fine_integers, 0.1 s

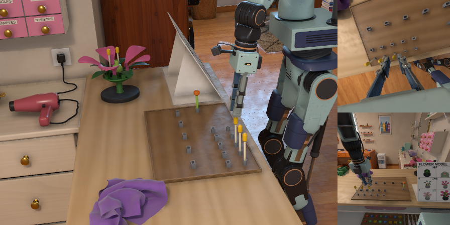R 360 436 924, 15 0 -99, 1 -100 0, 28. Base. Camera 650 1708 1527, -6 -90 -42, -99 10 -7
35961,43578,92449,-31290,-201,-2416,2757,0,0,0

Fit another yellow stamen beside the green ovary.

36016,43599,91957,-31286,-207,-2421,2757,-11,-7,-1
